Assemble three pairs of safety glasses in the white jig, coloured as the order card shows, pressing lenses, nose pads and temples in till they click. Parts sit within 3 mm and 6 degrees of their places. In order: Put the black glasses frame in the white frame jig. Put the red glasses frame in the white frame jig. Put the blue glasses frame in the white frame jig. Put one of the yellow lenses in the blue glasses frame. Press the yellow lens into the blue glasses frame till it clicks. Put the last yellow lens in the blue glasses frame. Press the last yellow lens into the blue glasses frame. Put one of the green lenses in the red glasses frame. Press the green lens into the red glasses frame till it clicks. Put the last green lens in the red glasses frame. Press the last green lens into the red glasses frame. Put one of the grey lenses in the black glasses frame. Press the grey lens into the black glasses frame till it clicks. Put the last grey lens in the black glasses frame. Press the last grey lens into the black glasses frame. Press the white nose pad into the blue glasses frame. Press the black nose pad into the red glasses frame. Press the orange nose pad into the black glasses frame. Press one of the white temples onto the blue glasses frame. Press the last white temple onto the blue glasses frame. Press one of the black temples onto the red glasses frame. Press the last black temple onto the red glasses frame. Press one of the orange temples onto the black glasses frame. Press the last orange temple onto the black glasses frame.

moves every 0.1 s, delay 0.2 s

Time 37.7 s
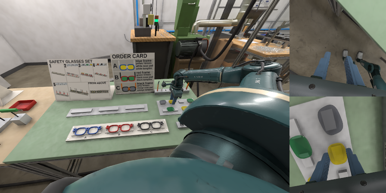C542 R555628377500600501492499600037e599543324 L370602261500600500582500557032e377539187 E460542

R461484482
R454490478499500500500
R451496478
R450498478
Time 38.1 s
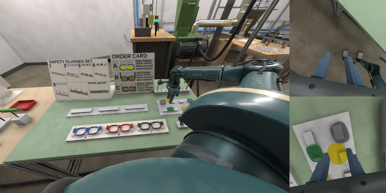C542 R545621372500600501492499600037e598543325 L370602261500600500582500557032e377539187 E460542

R451499477500499500500e476514518
R451499477e472513519
R450499478
R450500477
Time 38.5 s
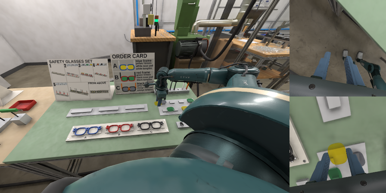C542 R524620363500600500492500600037e590550331 L370602261500600500582500557032e377539187 E460542

R450500477
R450500477
R450500478
R450499478499499500500
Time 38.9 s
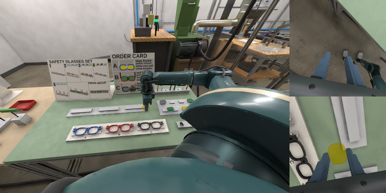C542 R506620355500600501492499600037e575556339 L370602261500600500582500557032e377539187 E460542

R450499478
R450499478
R450500477
R451500478
